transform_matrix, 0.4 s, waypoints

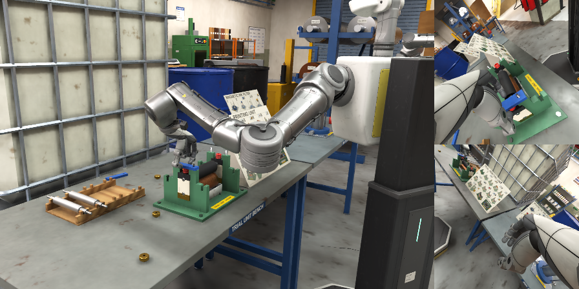R 407 -448 351, 0 0 -100, 57 82 0, 34, tips 14 26 134, 25 76 136, 7 76 136, -11 76 131. L 228 635 155, -1 2 -100, -55 83 2, 21, tips 15 -25 122, 17 -77 124, 7 -47 79, -11 -44 71. Base. Camera -851 1033 539, 87 -41 -26, -42 -91 2
right matrix: -0.820 0.572 0.003 0.407 0.572 0.820 -0.002 -0.448 -0.003 0.000 -1.000 0.351; gripper: 0.034; thumb: 0.014 0.026 0.134; index: 0.025 0.076 0.136; middle: 0.007 0.076 0.136; ring: -0.011 0.076 0.131
left matrix: -0.835 -0.550 -0.010 0.228 -0.550 0.835 0.020 0.635 -0.002 0.022 -1.000 0.155; gripper: 0.021; thumb: 0.015 -0.025 0.122; index: 0.017 -0.077 0.124; middle: 0.007 -0.047 0.079; ring: -0.011 -0.044 0.071
base: 0.000 0.000 0.000

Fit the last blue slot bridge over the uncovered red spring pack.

right matrix: -0.820 0.572 0.002 0.407 0.572 0.820 -0.002 -0.448 -0.003 0.000 -1.000 0.351; thumb: 0.015 0.026 0.134
left matrix: -0.840 -0.543 -0.007 0.253 -0.543 0.839 0.028 0.645 -0.009 0.027 -1.000 0.196; gripper: 0.022; thumb: 0.015 -0.024 0.122; index: 0.017 -0.078 0.123; middle: 0.007 -0.047 0.080
